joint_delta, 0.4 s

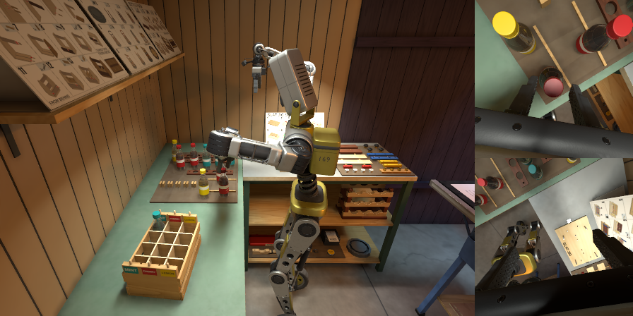R joints 6 138 21 89 -38 111 -164, 302 -356 509, 0 0 -100, 0 -100 0, 110. L joints 108 23 -108 115 -94 65 62, 404 14 181, 25 -15 -96, -52 -86 0, 48. Torso joints 471. Base. Camera 60 1130 826, 21 -87 -45, -97 -23 0

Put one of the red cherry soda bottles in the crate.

R500499499503500498501500 L491495479500478481511500 T501 B500500500
